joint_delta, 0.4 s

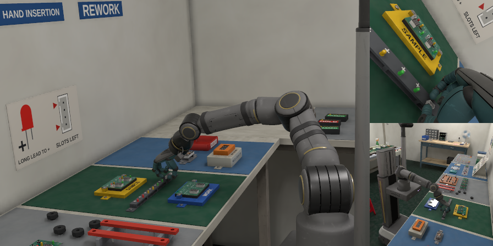R joints 64 58 68 82 -73 37 13, 612 -194 12, 6 -17 -98, 100 4 5, 5, tips 15 27 91, 15 52 91, 5 37 62. Torso joints 453. Camera -210 995 527, 51 -83 -23, -86 -51 -7

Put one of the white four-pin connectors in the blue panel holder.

R499501500497501501498495t500505500i500495500m500500500
